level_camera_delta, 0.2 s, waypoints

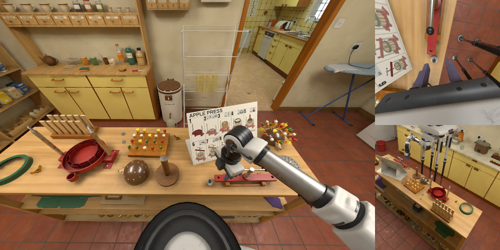R 151 512 241, 0 100 0, 36 0 -93, 40. Base. Head 0 44. Camera 665, 0 69 72, 100 0 0

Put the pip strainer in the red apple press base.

R465524504500509501500 B500500500
